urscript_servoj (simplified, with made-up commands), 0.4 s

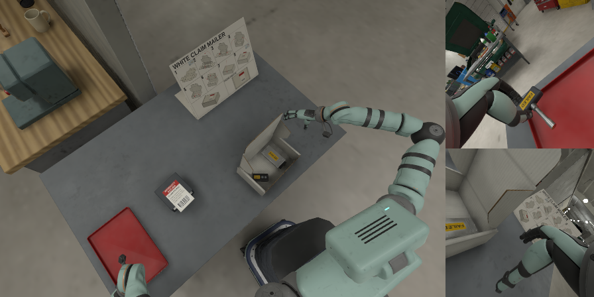R joints 74 88 -64 111 95 -42 26, 561 -261 928, 14 9 -99, 83 53 16, 81, tips 13 -11 103, 18 89 104, 4 90 105. L joints 50 110 -67 96 98 -89 145, 367 657 864, 0 0 -100, 28 -96 0, 19, tips 15 -23 104, 13 -56 105, 2 -54 104. Torso joints 175. Base. Camera 316 273 1887, 30 -20 -93, -53 -85 0
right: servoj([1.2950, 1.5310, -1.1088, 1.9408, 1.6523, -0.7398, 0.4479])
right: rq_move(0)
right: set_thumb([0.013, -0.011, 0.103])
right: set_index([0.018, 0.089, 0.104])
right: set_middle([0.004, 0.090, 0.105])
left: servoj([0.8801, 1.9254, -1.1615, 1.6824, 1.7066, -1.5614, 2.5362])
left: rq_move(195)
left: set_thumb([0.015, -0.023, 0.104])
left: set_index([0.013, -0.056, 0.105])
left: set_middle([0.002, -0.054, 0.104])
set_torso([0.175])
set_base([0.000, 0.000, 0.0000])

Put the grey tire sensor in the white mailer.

right: servoj([1.2943, 1.5309, -1.1088, 1.9392, 1.6540, -0.7389, 0.4452])
right: set_middle([0.003, 0.090, 0.105])
left: servoj([0.9140, 1.8956, -1.1234, 1.7369, 1.7670, -1.6913, 2.5922])
left: rq_move(242)
left: set_thumb([0.016, -0.056, 0.088])
left: set_index([0.017, -0.033, 0.095])
left: set_middle([0.003, -0.044, 0.100])
